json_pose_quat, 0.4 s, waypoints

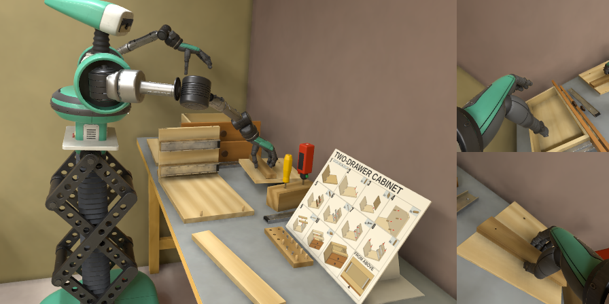R 638 -116 80, 2 2 -100, 100 0 2, 33, tips 16 23 124, 20 71 126, 3 71 125, -13 71 121, -27 66 110. L 454 299 413, 25 -18 -95, -97 0 -26, 96, tips 15 12 123, 21 -106 124, 4 -106 125, -13 -107 122, -28 -104 102. Base. Camera -9 -1664 646, 29 91 -30, 96 -29 5
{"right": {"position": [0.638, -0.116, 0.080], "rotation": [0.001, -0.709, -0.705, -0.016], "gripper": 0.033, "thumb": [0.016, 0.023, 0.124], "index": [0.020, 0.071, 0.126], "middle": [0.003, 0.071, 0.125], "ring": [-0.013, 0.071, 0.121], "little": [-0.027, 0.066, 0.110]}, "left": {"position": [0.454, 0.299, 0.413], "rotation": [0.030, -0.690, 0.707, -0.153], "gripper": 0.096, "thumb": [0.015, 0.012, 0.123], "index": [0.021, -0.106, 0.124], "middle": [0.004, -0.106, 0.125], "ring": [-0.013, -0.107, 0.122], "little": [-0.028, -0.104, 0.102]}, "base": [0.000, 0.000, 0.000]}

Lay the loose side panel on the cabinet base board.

{"right": {"position": [0.545, -0.188, 0.087], "rotation": [0.000, -0.554, -0.833, -0.016], "gripper": 0.019, "thumb": [0.015, 0.065, 0.106], "index": [0.020, 0.044, 0.116], "middle": [0.005, 0.057, 0.121], "ring": [-0.012, 0.065, 0.120], "little": [-0.027, 0.065, 0.109]}, "left": {"position": [0.453, 0.299, 0.414], "rotation": [0.030, -0.690, 0.707, -0.154]}}
